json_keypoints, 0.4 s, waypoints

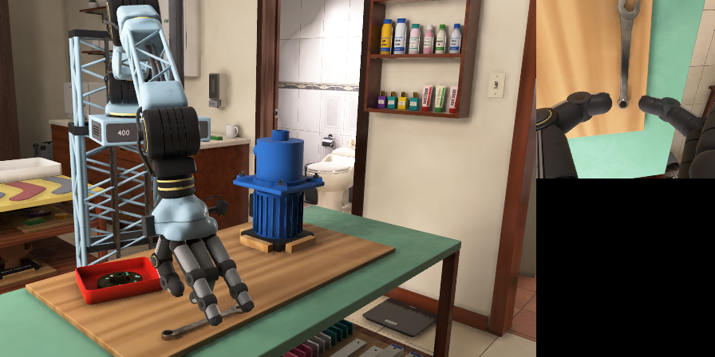R 959 -161 871, 10 5 -99, 97 21 11, 32, tips 0 -29 158, 30 120 161, 0 26 160, -30 119 162. Base. Camera 1687 -441 1240, -84 50 -21, 51 86 2
{"arm": {"points": [946.3, -166.4, 990.3, 933.3, -166.2, 868.2, 983.9, -155.2, 873.9], "thumb": [0.0, -28.9, 157.8], "index": [30.3, 120.1, 161.1], "middle": [0.0, 26.4, 160.0], "ring": [-30.3, 118.8, 161.8]}, "base": [0.0, 0.0, 0.000]}

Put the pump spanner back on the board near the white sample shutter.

{"arm": {"points": [937.7, -142.3, 1074.2, 913.1, -147.0, 953.7, 966.3, -135.4, 954.7], "thumb": [0.0, -29.4, 157.6], "index": [30.3, 124.1, 157.5], "middle": [0.0, 27.7, 159.9], "ring": [-30.3, 123.8, 157.4]}}
